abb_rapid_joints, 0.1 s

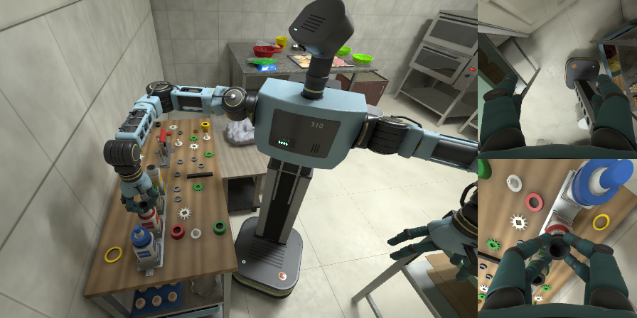R joints 51 87 -53 108 88 -88 51, 407 -429 1030, 0 0 -100, 86 -51 0, 15, tips 19 -15 130, 19 16 131, -19 18 131, -19 -16 131. L joints 107 86 -89 124 -79 104 -50, 362 340 1140, 0 0 -100, 0 -100 0, 112, tips 19 66 131, 19 -66 131, -19 -66 131, -19 66 131. Torso joints 780. Base. Camera 724 -18 1628, -72 -22 -66, -33 94 5
T_ROB_R: MoveAbsJ [51.4,87.1,-53.2,107.9,87.8,-88.4,51.1], vmax, fine, tool0;
T_ROB_R: g_MoveTo 14.7;
T_ROB_R: Set_thumb [18.6,-14.7,130.5];
T_ROB_R: Set_index [18.6,16.2,130.7];
T_ROB_R: Set_middle [-18.6,17.8,130.6];
T_ROB_R: Set_ring [-18.6,-15.8,130.8];
T_ROB_L: MoveAbsJ [106.6,85.7,-88.7,124.2,-78.8,104.0,-50.2], vmax, fine, tool0;
T_ROB_L: g_MoveTo 111.7;
T_ROB_L: Set_thumb [18.6,66.1,131.0];
T_ROB_L: Set_index [18.6,-66.1,131.0];
T_ROB_L: Set_middle [-18.6,-66.1,131.0];
T_ROB_L: Set_ring [-18.6,66.1,131.0];
Set_torso [779.5];
Set_base [0.0,0.0,0.0];

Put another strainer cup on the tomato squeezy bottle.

T_ROB_R: MoveAbsJ [50.2,87.0,-54.2,107.8,87.0,-86.3,51.0], vmax, fine, tool0;
T_ROB_R: g_MoveTo 0.0;
T_ROB_R: Set_thumb [18.1,-9.9,128.7];
T_ROB_R: Set_index [18.6,7.1,127.7];
T_ROB_R: Set_middle [-18.6,9.5,127.7];
T_ROB_R: Set_ring [-18.6,-7.3,127.7];
Set_base [0.1,0.1,0.0];
